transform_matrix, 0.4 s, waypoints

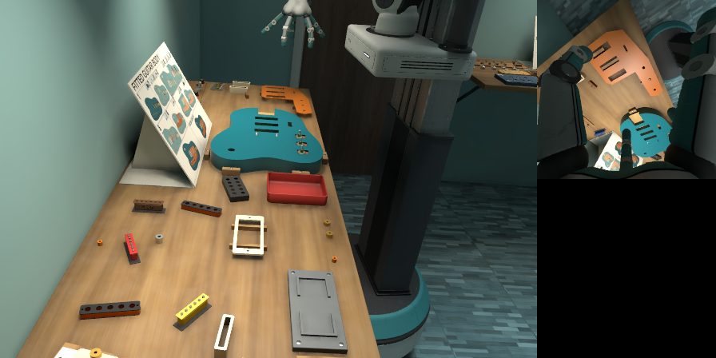R 292 -332 236, 0 0 -100, 1 100 0, 149, tips 0 -83 147, 113 -37 129, 48 67 147, -48 67 147, -113 -37 129. Base. Camera 602 1373 600, -13 -86 -49, -99 11 7
matrix: -1.000 0.005 -0.002 0.292 0.005 1.000 0.000 -0.332 0.002 0.000 -1.000 0.236; gripper: 0.149; thumb: 0.000 -0.083 0.147; index: 0.113 -0.037 0.129; middle: 0.048 0.067 0.147; ring: -0.048 0.067 0.147; little: -0.113 -0.037 0.129
base: 0.000 0.000 0.000

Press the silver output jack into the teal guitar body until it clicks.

matrix: -0.999 0.053 -0.005 0.347 0.053 0.999 0.002 -0.337 0.005 0.002 -1.000 0.222; gripper: 0.121; thumb: 0.000 -0.071 0.147; middle: 0.039 0.053 0.147; ring: -0.039 0.053 0.147
